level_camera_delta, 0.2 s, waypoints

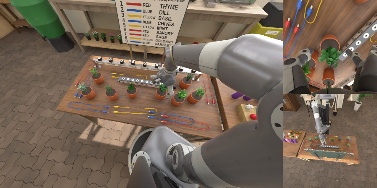R 150 559 354, 0 100 0, -42 1 91, 105, tips 0 -65 176, 30 125 157, 0 63 178, -30 125 157. Base. Head 35 61. Camera 673, 0 87 49, 100 0 0

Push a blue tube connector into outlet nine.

R500542500501500500501t500500500i500500500m500500501r500500500
